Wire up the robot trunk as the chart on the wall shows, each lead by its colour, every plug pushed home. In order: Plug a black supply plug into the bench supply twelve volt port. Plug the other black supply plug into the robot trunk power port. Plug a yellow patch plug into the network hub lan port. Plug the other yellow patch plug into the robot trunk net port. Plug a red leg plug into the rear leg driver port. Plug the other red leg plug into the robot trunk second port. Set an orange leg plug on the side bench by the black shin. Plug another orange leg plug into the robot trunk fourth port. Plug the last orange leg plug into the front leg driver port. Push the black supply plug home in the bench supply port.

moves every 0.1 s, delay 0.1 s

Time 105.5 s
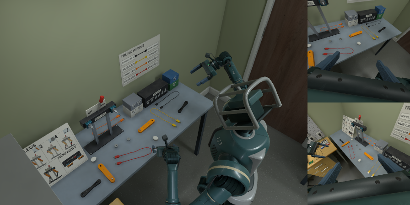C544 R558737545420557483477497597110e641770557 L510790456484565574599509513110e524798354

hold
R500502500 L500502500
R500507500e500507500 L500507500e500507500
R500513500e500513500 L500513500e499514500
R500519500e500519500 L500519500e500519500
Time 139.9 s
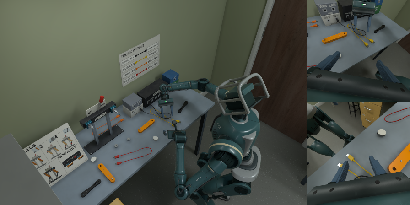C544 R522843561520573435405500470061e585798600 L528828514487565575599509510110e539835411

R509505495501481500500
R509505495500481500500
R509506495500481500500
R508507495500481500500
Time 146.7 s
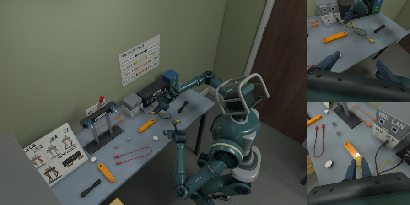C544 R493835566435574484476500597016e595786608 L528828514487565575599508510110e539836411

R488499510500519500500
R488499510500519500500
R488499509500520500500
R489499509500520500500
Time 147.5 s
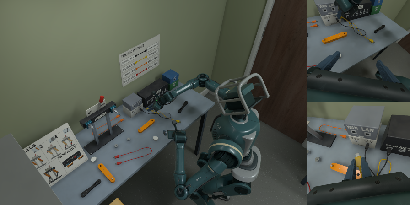C544 R483834574437574522534501594016e582786599 L528828514487565575599509510110e539835411

R489500509501519500500
R490499509500519500500
R490499509500518500500
R490500509500516500500
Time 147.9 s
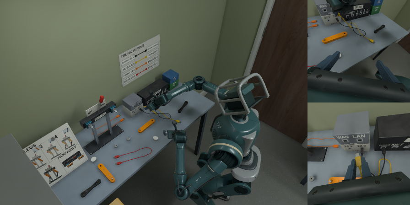C544 R479834578446574539559501581016e574786590 L528828514487565575599509510110e539835411

R490501509500512500500
R490503509500506501500
R491504509501502500500
R494502506
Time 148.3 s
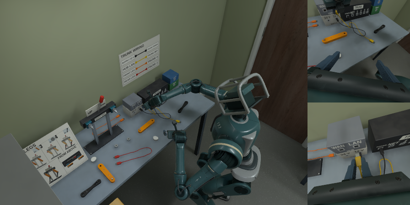C544 R474835582452574547570501571016e570788584 L528828514487565575599509510110e539835411

hold
hold
R500500500
hold
R498500503499501501500
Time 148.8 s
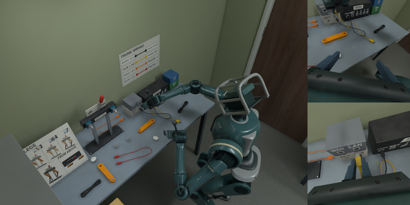C544 R473835583452574547570500571016e570788584 L528828514487565575599509510110e539835411

R495500505
R494500505
R494500504
R495500505
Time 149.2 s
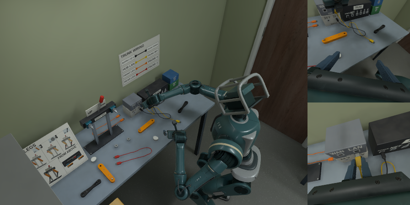C544 R471835585452574547571501571016e569788582 L528828514487565575599508510110e539835411

R495500506
R495500505
R494500506
R493500507
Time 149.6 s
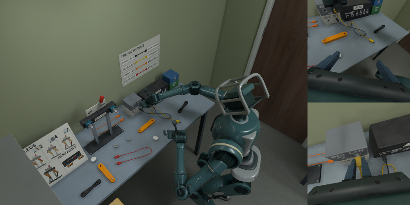C544 R470835587452574547571501571016e568788581 L528828513487565575599509510110e539835411

R493500507
R492500509
R491501510
hold
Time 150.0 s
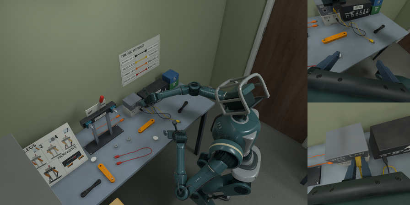C544 R468835588453575546571501571016e567788579 L528828513487565575599509510110e539835411

hold
R497501503
R501501500
R502500499
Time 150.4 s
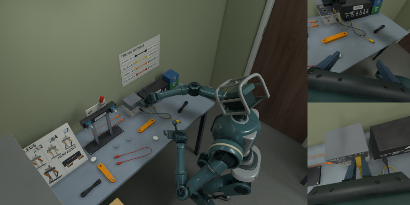C544 R468835588453575547571501571016e567788580 L528828513487565575599509510110e539835411

hold
R501500499
hold
R501500499500500500510
R501500499500500500509
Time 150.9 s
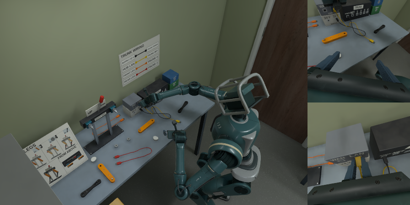C544 R468835588452574547571501571016e568788580 L528828514487565575599508510110e539835411

hold
hold
R501499500
R503492498
R505485495
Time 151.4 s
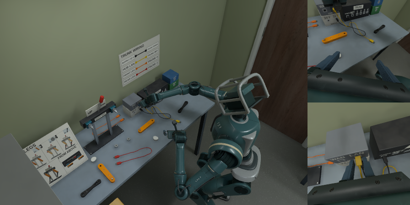C544 R469835588452574547571501571025e568788581 L528828514487565575599508510110e539835411

R507482493499495500500
R509483493499489500500
R510486495500484500500
R509490494500481500504
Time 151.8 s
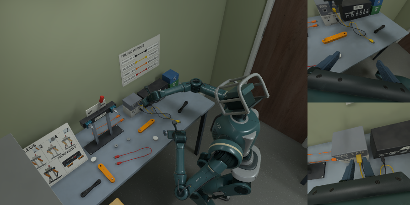C544 R472827585447574541563502578025e573784589 L528828514487565575599508510110e539835411

R509494494499481500500
R509496494499481499505
R510498494499480499500
R511499494499480500503
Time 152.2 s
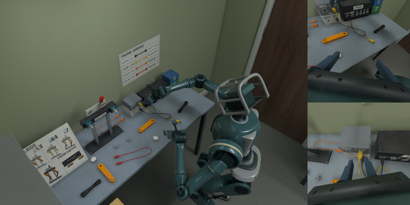C544 R476824582438574524538502593032e582784598 L528828514487565575599508510110e539835411

R512501494500481500500e518499516 Le499500500
R512502493500481499500
R513502493500481499500
R514503494499481500504
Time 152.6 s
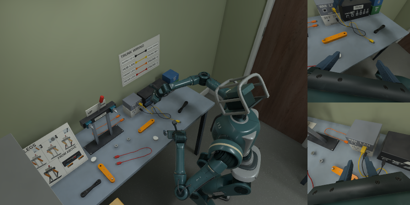C544 R481825580434575505509502600035e589784604 L528828513487565575599508510110e539835411

R515504495500480500500
R515505494500480499500
R515505494500481499500
R515506494500481499504
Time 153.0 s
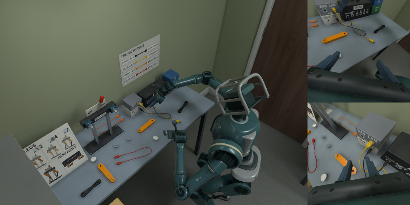C544 R488826577436575485480502598039e596787609 L528828514487565575599509510110e539835411

R515506495500480500500
R516507496500480500500
R516506496500480500500
R515507495500481499504
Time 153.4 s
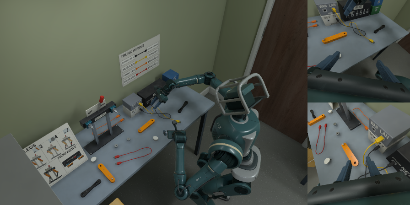C544 R495829575442575468453502588043e600791611 L528828514487565575599508510110e539835411

R515507495501481499500
R516507495501480500500
R516506496500480500500
R515506496500481500503
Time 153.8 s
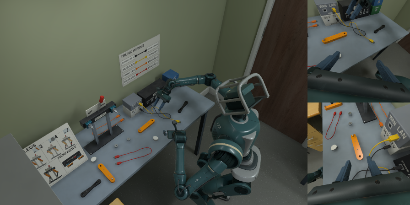C544 R502832573454576453429501571047e601794611 L528828514487565575599509510110e539835411

R515506495500481500500
R516506495500480499500
R516505496501480499500
R515505496501481500504
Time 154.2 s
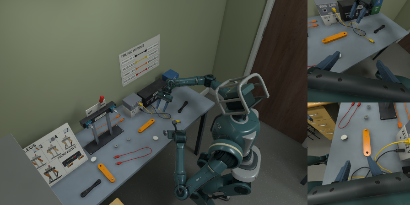C544 R508834571470576442412501547050e599796610 L528828514487565575599509510110e539835411

R515505496500481500500
R516504496500481500500
R516504496500481500500
R515504497500480500504
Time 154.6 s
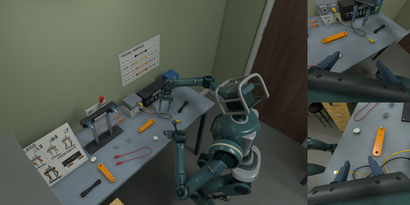C544 R515836569487576437402500520054e597797608 L528828514487565575599509510110e539835411

R515505497500480500500
R515506497501481500503
R514507497501481499500
R514507497500481499500
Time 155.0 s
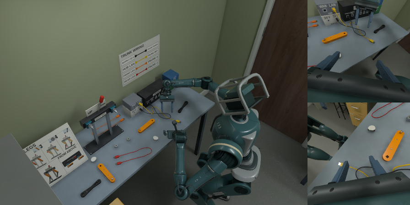C544 R522839568506577436400500491061e593798605 L528828514487565575599509510110e539835411

R513507497500481500500
R513508498501481500500
R513508498501480500500
R513508499500480500500
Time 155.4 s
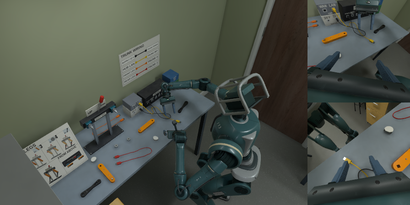C544 R527842566524577441407501462061e589799602 L528828514487565575599509510110e539835411

R513508499500481500500
R514507499500481500500e493499495
R513507499500481500500e494498495
R512508500500481500500e493495495
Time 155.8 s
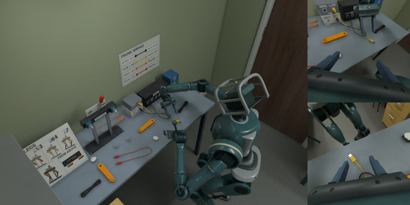C544 R533845566540577451422500437061e586799600 L528828514487565575599509510110e539835411

R511508501500483500500e495492497
R509506500500485500500e495491497
R507505500500489500500e497493498
R504503500500494500500e498495499
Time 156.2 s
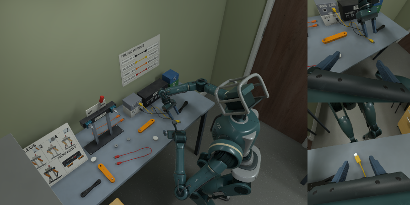C544 R538849566551577462440500420061e583795599 L528828514487565575599508510110e539835411

R502502501500497500500
hold
hold
hold
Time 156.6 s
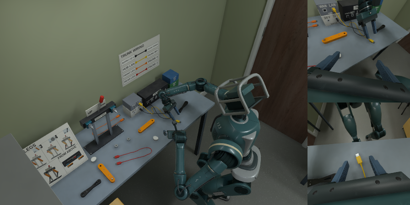C544 R538849566552577464443500418061e583795598 L528828514487565575599508510110e538835411

R502506498500500500491
R504512497501499501480
R506516497501498501500
R506516496500497500487
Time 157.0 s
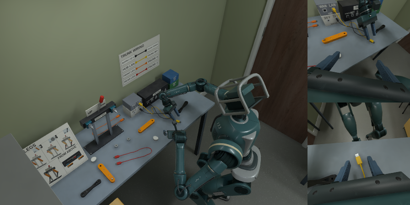C544 R540854565552578465445500417042e584797599 L528828514487565575599509510110e538835411

R504514498
R502512499
R501510500
R500508500
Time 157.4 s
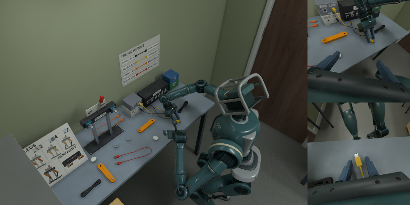C544 R541859565553578466446500416038e584799598 L528828514487565575599509510110e538835411

hold
R500503500500500500462
hold
R500502500501500500500
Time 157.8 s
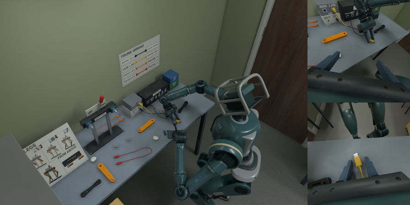C544 R541860564553578466446499416027e583800598 L528828513487565575599509510110e538835411

hold
hold
hold
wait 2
R501494501
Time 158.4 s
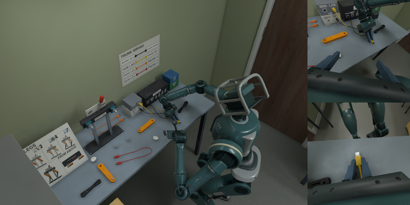C544 R541860564553578466446500416016e584800598 L528828513487565575599509510110e538835411

R500486501501501500500
R499481502500506500500
R499481504500512500500
R500485507500516500500
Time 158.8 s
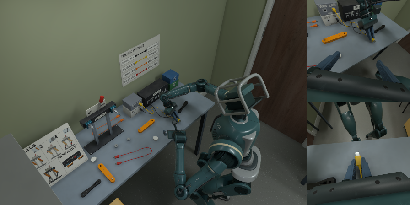C544 R541853565549578462439500421016e586797601 L528828514487565575599508510110e538835411

R500488509499518500500
R500490511499519500500
R500491511500519500500
R500493511500519500500
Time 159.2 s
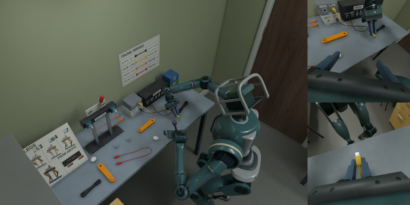C544 R541848570537578449419500441016e594795607 L528828514487565575599508510110e538835411

R499494512500519500500
R499496513500519500500e520495511
R499496512500519500500
R498496512500519500500
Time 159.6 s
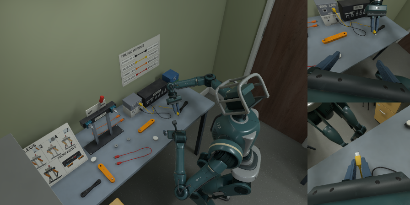C544 R540846575521578441406500466016e603794612 L528828514487565575599509510110e539835411

R497497512500519500500
R497497512500519501500
R497497512500519501500
R497497512500520500500
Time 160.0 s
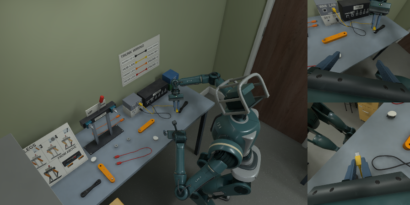C544 R539844580503578437400499495016e612793615 L528828514487565575599508510110e539835411

R497498512500519500500
R497497513500519500500
R497496513500519500500
R497497513500519500500
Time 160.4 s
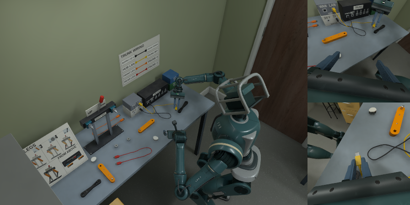C544 R538843586485578439403500524016e621792618 L528828514487565575599508510110e539835411

R496497512500519500500
R495497511500519501500
R494498511500519501500
R492499510500519500500
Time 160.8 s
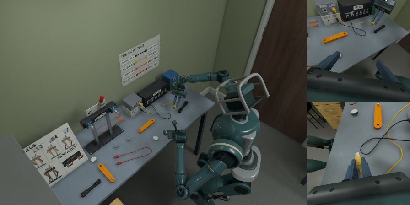C544 R536842591468578446414499550016e628791619 L528828514487565575599509510110e539835411

R491499508500519500500
R489500507501519500500e507495501
R488500507501519500500e505493501
R488500506500519500500
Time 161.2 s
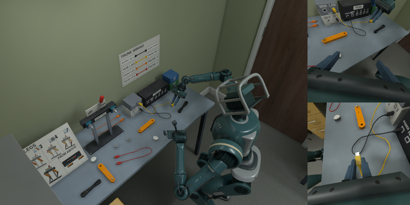C544 R531842594454578458432499573016e631789619 L528828514487565575599508510110e539835411

R487501505500519500500
R487501505500519500500
R487501505500519501500
R487501506500520501500
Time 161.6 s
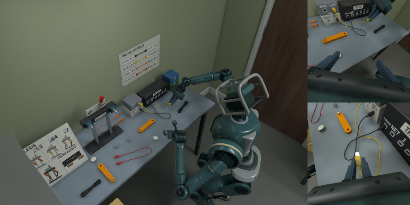C544 R525842597443578472455499589016e631788619 L528828514487565575599509510110e538835411

R487501505500520500500
R487501505500519500500
R487501506500519500500
R487501506500520500500
